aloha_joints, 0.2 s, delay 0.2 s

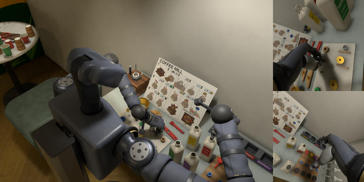R joints 105 85 -87 131 -104 77 -133, 440 -329 1140, 0 0 -100, 100 0 0, 96, tips 15 -12 123, 21 106 124, 4 106 125, -13 107 122, -28 104 102. L joints 82 18 -123 116 22 -58 79, 412 -18 848, 12 12 -99, -69 72 0, 6, tips 16 -36 124, 24 -57 125, 6 -57 125, -10 -40 58, -21 -41 52. Torso joints 748. Base. Camera -221 -497 1939, 51 51 -70, 70 -71 -1
[1.425, 0.316, -2.138, 2.019, 0.382, -1.017, 1.371, 0.07, 0.016, -0.036, 0.124, 0.024, -0.057, 0.125, 0.006, -0.057, 0.125, -0.010, -0.040, 0.058, -0.021, -0.041, 0.052, 1.839, 1.483, -1.523, 2.281, -1.813, 1.346, -2.317, 1.00, 0.015, -0.012, 0.123, 0.021, 0.106, 0.124, 0.004, 0.106, 0.125, -0.013, 0.107, 0.122, -0.028, 0.104, 0.102, 0.748, 0.000, 0.000, 0.000]

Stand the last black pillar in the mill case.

[1.542, 0.412, -2.107, 2.101, 0.497, -1.049, 1.376, 0.00, 0.016, -0.045, 0.121, 0.023, -0.052, 0.124, 0.006, -0.052, 0.122, -0.010, -0.042, 0.056, -0.021, -0.042, 0.051, 1.840, 1.482, -1.522, 2.281, -1.812, 1.348, -2.315, 1.00, 0.015, -0.012, 0.123, 0.021, 0.106, 0.124, 0.004, 0.106, 0.125, -0.013, 0.107, 0.122, -0.028, 0.104, 0.102, 0.748, 0.000, 0.000, 0.000]
